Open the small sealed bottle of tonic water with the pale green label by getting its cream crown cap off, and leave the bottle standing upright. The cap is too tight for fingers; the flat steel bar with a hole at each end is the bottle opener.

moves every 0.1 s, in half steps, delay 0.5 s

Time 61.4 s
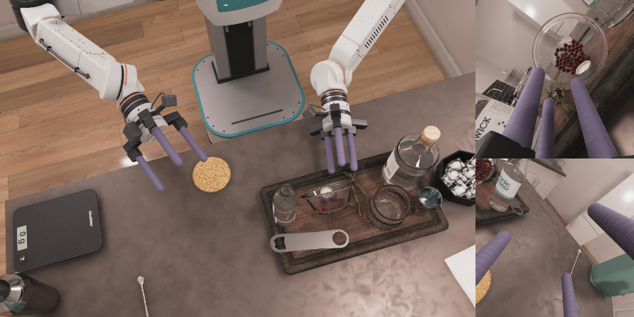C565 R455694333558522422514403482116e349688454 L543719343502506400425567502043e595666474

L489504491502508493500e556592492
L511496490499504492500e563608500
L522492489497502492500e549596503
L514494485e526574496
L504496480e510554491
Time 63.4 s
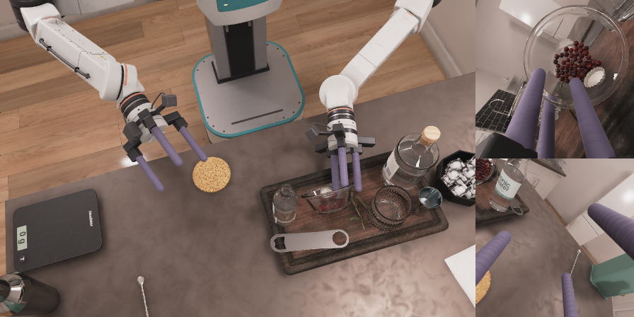C565 R455694333558522422514403482116e349687454 L544720330498507400432573506040e607701470

L508498504e505520503
L507500502500500500492e505522503
L507500502e503516501
Le499512498
R501498502 L506502500
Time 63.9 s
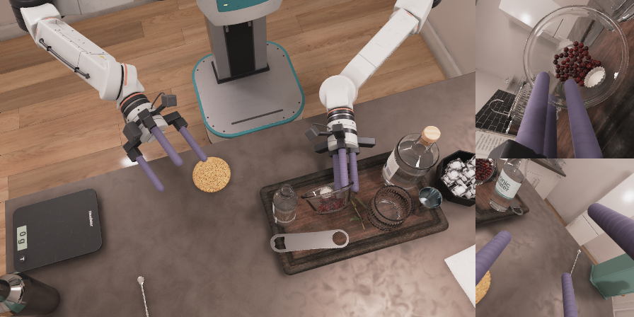C565 R455694333558522422514403482116e349688454 L544720330498507400432573507024e608703470

hold
hold
L506502500500498500490
hold
hold
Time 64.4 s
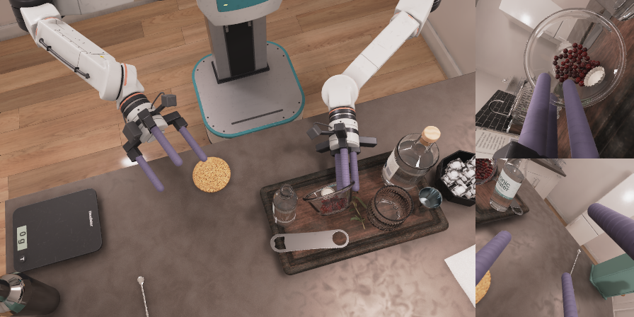C565 R455694333558522422514402482116e349687454 L545720330497507400432573507022e609707470

hold
hold
hold
L503500503504500499500
L503498503509500501500
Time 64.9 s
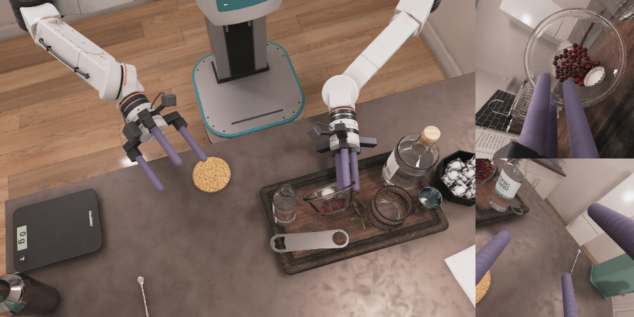C565 R455694333558522422514402482116e349687454 L545720330497506400432573507021e609707470

L501496504516500505500
L499496503521500508500
L499494503522500510500
L499494504524500509500e485460494
L499494504524500509500
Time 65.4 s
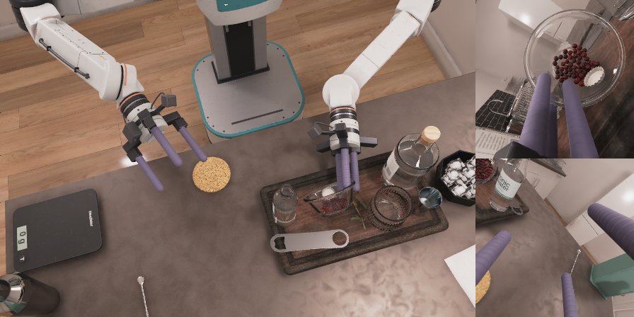C565 R455694333558522422514403482116e349687454 L545720330497509400431572509021e609705470

L499496504524500509500
L499498504524498509500
L497498505525498511500
R503498503 L499500504525500511500
L499500504523500511500e484488489
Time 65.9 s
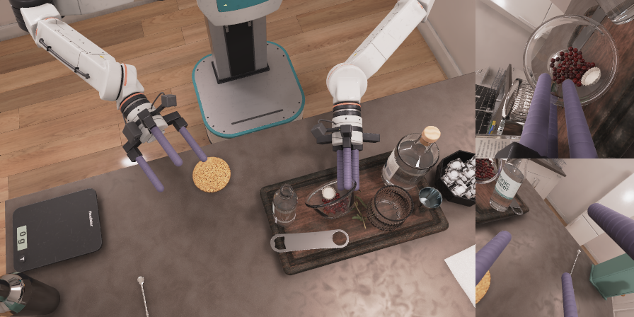C565 R455694333558522422514403482116e349688454 L545719331495532405426562524020e606693470

L500502506523500511500
L500502506524500509500
L497504505524500509500
L497504505524500509500
R501498502 L497508505525500511500
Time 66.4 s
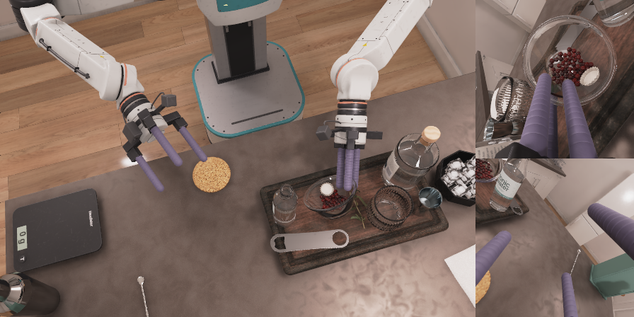C565 R455694333558522422514402482116e349687454 L544719331492553415420547537020e601683469

L500510506525500511500
L498512507526500508500
L500514506526500508500
L498514507525500506500
L498514507525502504500
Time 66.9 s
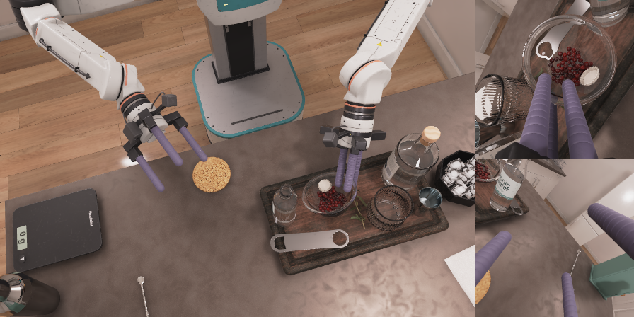C565 R455694333558522422514403482116e349687454 L544720332485571432416527547020e596682465

L499514504518502504500
L499512504511500503500
hold
L499508504503502497500
hold
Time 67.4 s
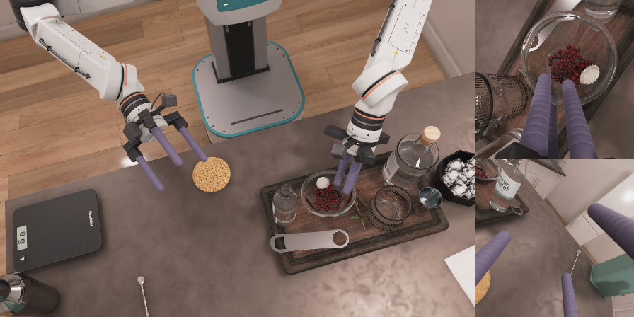C565 R455694333558522422514403482116e349687454 L543722333479582448415510551020e588683459

hold
L499506504502498499500
L498508507503496503500
L496506508505496509500e497518491
L496506508506496511500
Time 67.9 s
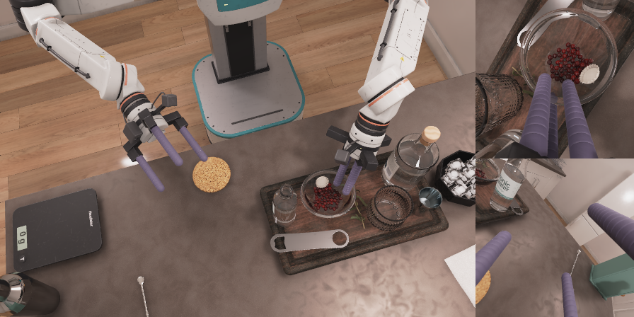C565 R455694333558522422514402482116e349687454 L543723333476584452415505552020e586684457

L498504507504494511500
L500502506503496508500
R501496504 L500500506501498504500
L499500504500500500510
L501500502500500500506
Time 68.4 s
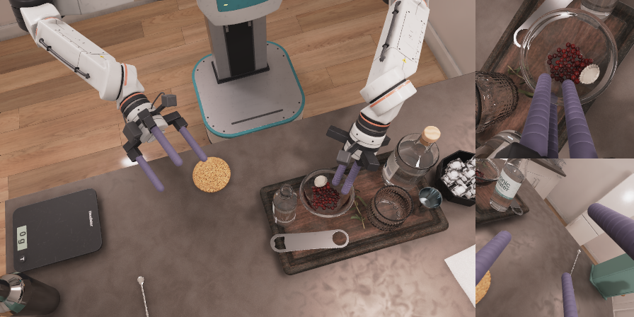C565 R455694333558522422514403482116e349688454 L542724334472584454413498549020e586686457

hold
hold
L503500503500500500503
L501496502
L499494503500500500514
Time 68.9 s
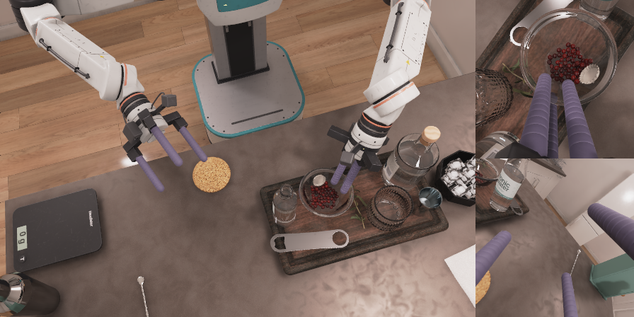C565 R455694333558522422514403482116e349687454 L542725334470584455412494547020e587686457

L498494501
L498496501
hold
L499496503
hold
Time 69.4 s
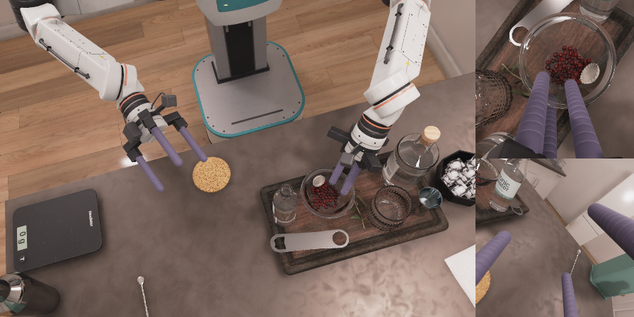C565 R455694333558522422514403482116e349687454 L541724334469584455412493547040e586686457

hold
hold
L504496505
L506492506
L508488510
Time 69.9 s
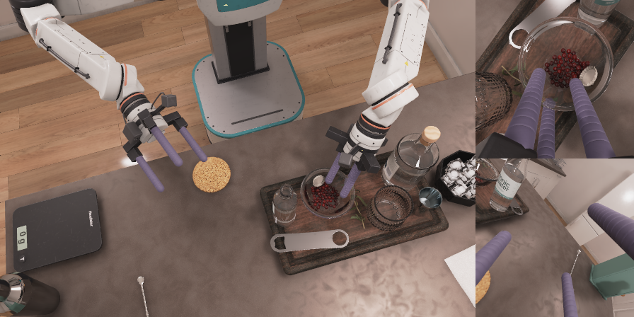C565 R455694333558522422514403482116e349687454 L541724334470584455412493547040e586686457

L508484512
L509478516
L508472518
L504462526
L497452535
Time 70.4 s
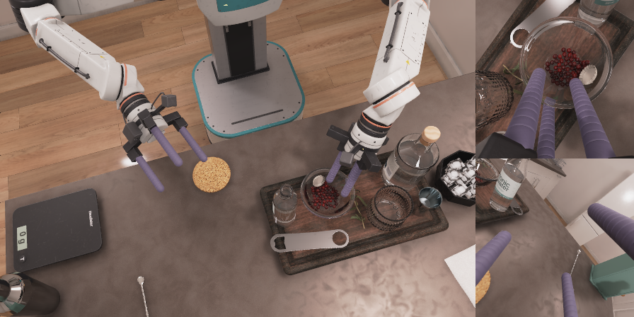C565 R455694333558522422514403482116e349687454 L541723334470584455412494547040e587685457

L489444544
L487442549500498500519
L485446558501494504500e522476529
L490452566504488507540e528478533
L493458576508482510532
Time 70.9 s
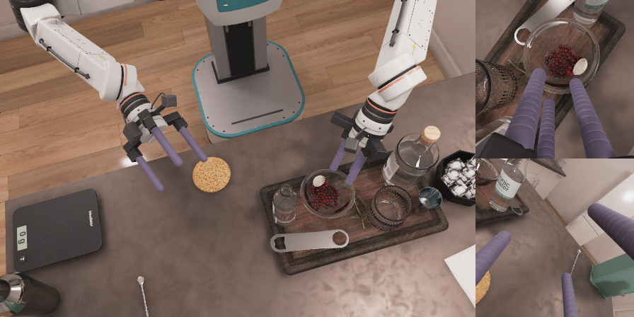C565 R455694333558522422514403482116e349688454 L542714340470584455412494547040e590680462

L493462580508480512540
L493468576508480512500
L496474564509482510500
L500486538506490506500
L500496513
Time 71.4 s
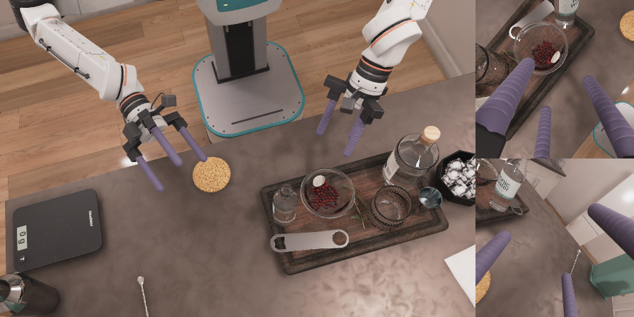C565 R455694333559522422514403482116e349687454 L539700357470584454408489539092e598672473

hold
hold
hold
hold
hold
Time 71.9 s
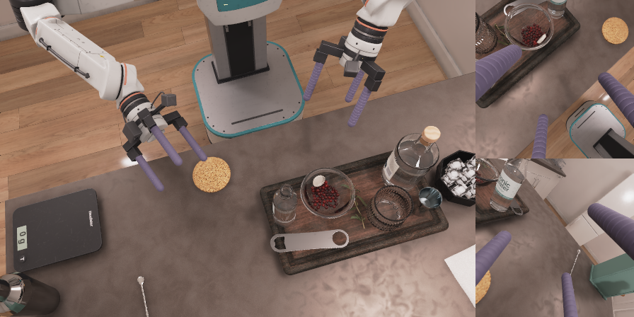C565 R455694333558522422514403482116e349687454 L537695370470584454406480526116e603667482

hold
hold
hold
hold
hold
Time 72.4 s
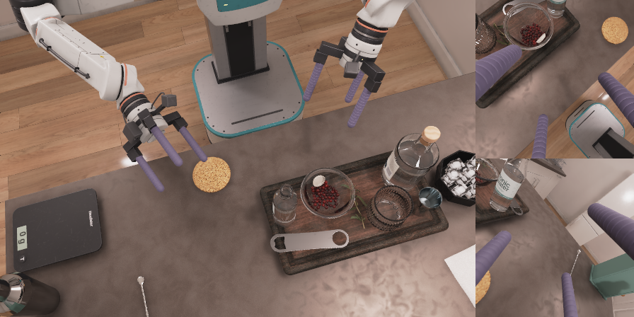C565 R455694333558522422514403482116e349687454 L537695370470584455406480526116e603667482

hold
hold
hold
hold
hold
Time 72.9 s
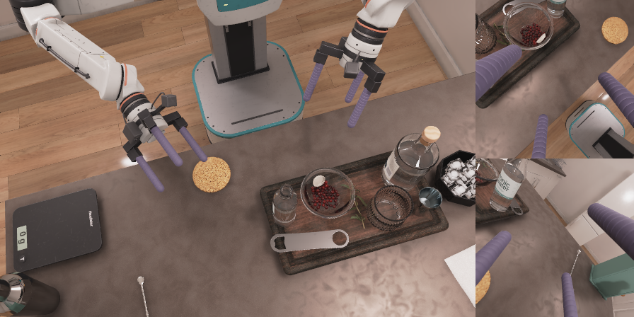C565 R455694333558522422514403482116e349687454 L537695369470584455406480526116e603667482

hold
hold
hold
hold
hold
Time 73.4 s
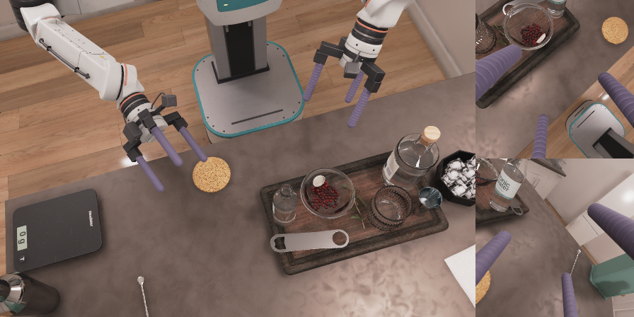C565 R455694333558522422514403482116e349687454 L537695369470584455406480526116e603667482

done
